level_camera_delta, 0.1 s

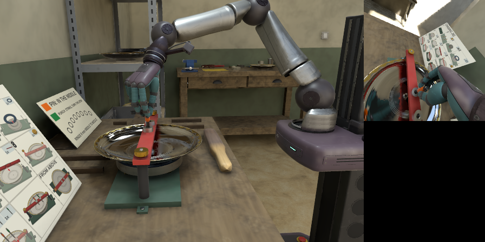R -99 176 706, 0 100 -1, -53 0 -85, 5, tips 15 34 125, 24 55 126, 6 53 125, -10 42 60, -21 40 55. Base. Camera 1147, 0 28 96, 100 1 0

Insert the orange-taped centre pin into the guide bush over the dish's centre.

R500505501500500500495t499504499i499498499m500497499r500500500l500500499 B500500500
